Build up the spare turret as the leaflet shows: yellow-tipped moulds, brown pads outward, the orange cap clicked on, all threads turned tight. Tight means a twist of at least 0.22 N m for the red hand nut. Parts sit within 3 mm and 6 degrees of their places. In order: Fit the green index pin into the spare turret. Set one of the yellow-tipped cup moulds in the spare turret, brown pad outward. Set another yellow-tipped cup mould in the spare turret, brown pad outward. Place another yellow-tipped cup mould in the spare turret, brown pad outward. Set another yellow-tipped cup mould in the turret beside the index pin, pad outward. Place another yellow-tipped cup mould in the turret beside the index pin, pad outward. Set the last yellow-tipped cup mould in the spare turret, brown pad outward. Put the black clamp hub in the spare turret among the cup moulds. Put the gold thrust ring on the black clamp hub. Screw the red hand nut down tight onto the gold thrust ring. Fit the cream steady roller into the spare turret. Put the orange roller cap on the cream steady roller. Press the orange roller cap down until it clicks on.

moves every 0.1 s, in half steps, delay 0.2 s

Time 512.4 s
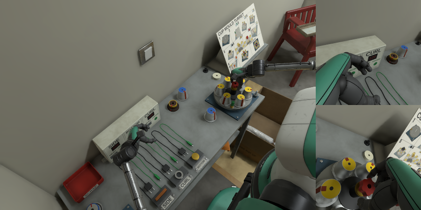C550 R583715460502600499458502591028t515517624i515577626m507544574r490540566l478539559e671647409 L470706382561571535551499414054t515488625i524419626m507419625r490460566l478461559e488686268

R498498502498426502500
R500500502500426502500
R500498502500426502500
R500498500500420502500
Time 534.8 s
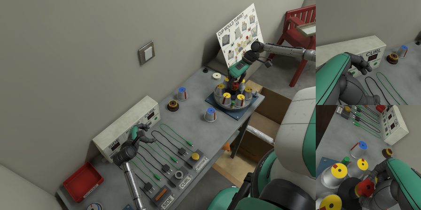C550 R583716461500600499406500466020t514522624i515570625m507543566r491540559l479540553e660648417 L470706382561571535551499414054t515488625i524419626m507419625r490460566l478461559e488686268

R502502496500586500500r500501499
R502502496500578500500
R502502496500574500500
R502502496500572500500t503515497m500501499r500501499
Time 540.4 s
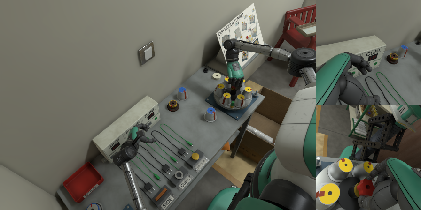C550 R583716460499600498530499405022t515521625i515572625m507544574r490540566l478539559e632653428 L470706382561571535551499414054t515488625i524419626m507419625r490460566l478461559e488685268

R500500500500504498500t501513498i502488497m500500499r500500499
R502500502500540498500t502525494i504477493m500500497r500500497l501501498
R502502502500570500500t502525493i504476492
R502500500500592500500t503526492i503475491m500500497r500500497l501501497
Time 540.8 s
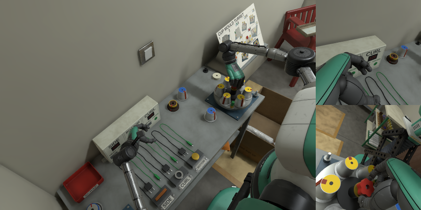C550 R583716460500600499543499410021t515521624i515570625m507544573r490540565l478539559e629653429 L470706382561571535551499414054t515488625i524419626m507419625r490460566l478461559e488685268

R502500500500606498500t505528491i503472490m500500497r500500497
R502500500500612498500t506532489i504469488m500500497l500500498
R502500500500612500500t506533489m500500497r500500497l500500498
R502500498500612500500m500500497l500500498
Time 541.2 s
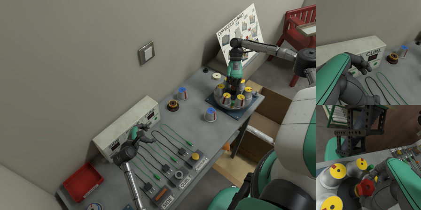C550 R583716460500600499478499402019t513523624i515569625m507544569r490540561l479540556e638653427 L470706382561571535551499414054t515488625i524419626m507419625r490460566l478461559e488685268

R502500498498612500500t507532489m500500497r500501497l500501498
R502500498498612500500
R502500498500610500500t508533488m500500497r500501498l500501498
R502502498500606500500e568478448
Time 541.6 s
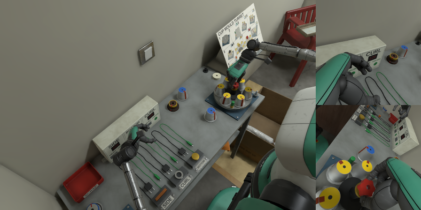C550 R583716460501600499415500448019t512523624i515569625m507544565r490541558l479541553e656650420 L470706382561571535551499414054t515488625i524419626m507419625r490460566l478461559e488685268

R502502498500600500500
R502502498500588500500t512532489m500501499r499501499l500501499
R502502500500578500500
R502502500500574500500t517532489r499501499e515488484
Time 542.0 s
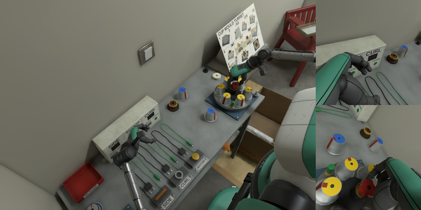C550 R583716460501600499402501518017t507524623i517569625m507544563r490541557l478541552e669645410 L470706382561571535551499414054t515488625i524419626m507419625r490460566l478461559e488686268

R504502500502576500500
R504500500502572500500t520532489r500501499
R504500500502548500500
R504500502t522532488r500501500
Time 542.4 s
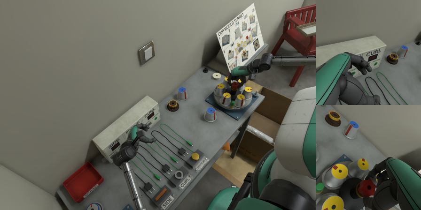C550 R583716460499600499423500564017t505525623i518569625m507545562r490542556l478542551e673642407 L470706382561571535551499414054t515488625i524419626m507419625r490460566l478461559e488685268

Rt523532488
hold
R496500492498504500500
R494500492498514498500
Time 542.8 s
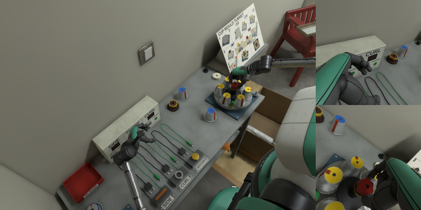C550 R584716461499600500432500574017t510525623i517569625m507545562r490543556l478542551e673642406 L471706382561571535551499414054t515488625i524419626m507419625r490460566l478461559e488686268

R494500490498526498500t519531488i503470489
R494500490500530500500
R494500490500530500500
R486498486500522500500
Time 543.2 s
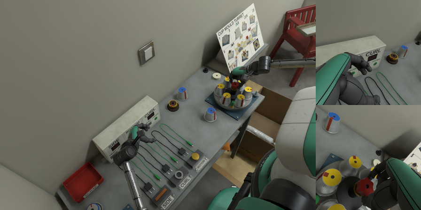C550 R584716461501600499441501581016t510526623i514568625m507545562r490543556l478542551e672642407 L471706382561571535551499414054t515488625i524419626m507419625r490460566l478461559e488686268

R484498487500516500500
R484498487498512502500
R484498487498510502500
R484498487498510502500
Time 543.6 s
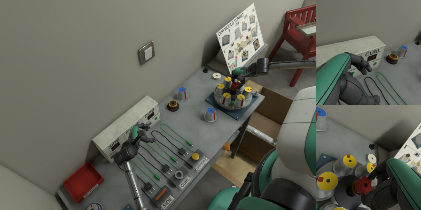C550 R585716462501600500453501588014t511527623i515567625m507545562r490543556l478542551e672643408 L471706382561571535551499414054t515488625i524419626m507419625r490460566l478461559e488686268

R484498487500510500500
R482498487500516500500
R482498487500524502500
R484498487498528502500t508528490i504471488
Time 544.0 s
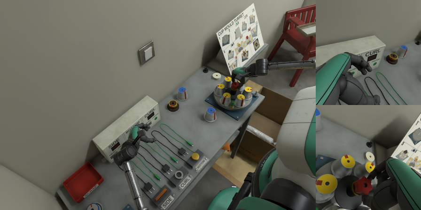C550 R585716462501600500460501592014t510527623i515567625m507545562r490543556l478542551e671643409 L471706382561571535551499414054t515488625i524419626m507419625r490460566l478461559e488686268

R484498489498528502500
R478496487500522502500
R475496483500512500500
R477496483498506500500t511523492i488476490
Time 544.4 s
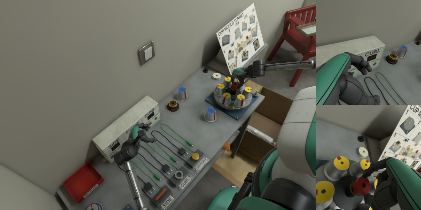C550 R586716462501600499479501598008t506531622i531565625m507545562r490543556l478542551e669644411 L471706382561571535551499414054t515488625i524419626m507419625r490460566l478461559e488686268

R477496483498504502500
R482496485500506502500i492474489
R488496488500508500500i502471488
R488496488498514500500
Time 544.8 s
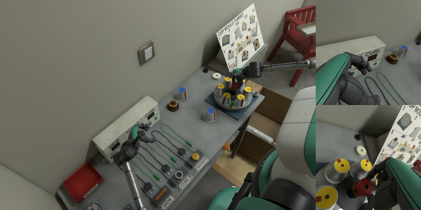C550 R584717461501600500486501599007t499533620i517567625m507545562r490543556l478542551e667645413 L471706382561571535551499414054t515488625i524419626m507419625r490460566l478461559e488686268

R486496488498522500500
R484494489498526500500t517525492i506468487
R482494489500526500500
R482494489500526502500
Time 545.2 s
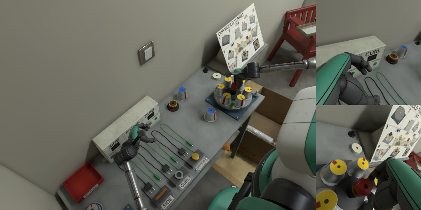C550 R585717461501600499500501600004t501536620i515564624m507545562r490543556l478542551e665646414 L471706382561571535551499414054t515488625i524419626m507419625r490460566l478461559e488685268

R482496489498528502500
R482496489498528500500
R480496489498526498500
R480494491498526500500
